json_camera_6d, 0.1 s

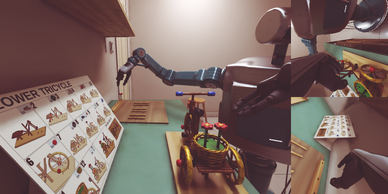R -148 -82 838, -33 87 35, -51 15 -85, 24, tips 15 20 125, 15 75 126, 6 43 74. L 259 40 358, -75 65 16, -23 -3 -97, 30, tips 15 -25 124, 21 -69 125, 4 -69 125. Base. Camera 1121, -1 -97 -25
{"right": {"position": [-0.148, -0.082, 0.838], "rotation": [0.792, 0.462, -0.399, -0.512, 0.148, -0.846], "gripper": 0.024, "thumb": [0.015, 0.020, 0.125], "index": [0.015, 0.075, 0.126], "middle": [0.006, 0.043, 0.074]}, "left": {"position": [0.259, 0.040, 0.358], "rotation": [0.625, 0.763, -0.165, -0.226, -0.026, -0.974], "gripper": 0.030, "thumb": [0.015, -0.025, 0.124], "index": [0.021, -0.069, 0.125], "middle": [0.004, -0.069, 0.125]}, "base": [0.000, 0.000, 0.000]}

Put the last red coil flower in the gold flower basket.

{"right": {"position": [-0.161, -0.082, 0.892], "rotation": [0.791, 0.452, -0.412, -0.527, 0.162, -0.834], "gripper": 0.024, "thumb": [0.015, 0.019, 0.125], "index": [0.015, 0.074, 0.126], "middle": [0.006, 0.043, 0.073]}, "left": {"position": [0.259, 0.040, 0.359], "rotation": [0.625, 0.762, -0.166, -0.226, -0.027, -0.974], "gripper": 0.030, "thumb": [0.015, -0.025, 0.124], "index": [0.021, -0.069, 0.125], "middle": [0.004, -0.069, 0.125]}, "base": [0.000, 0.000, 0.000]}
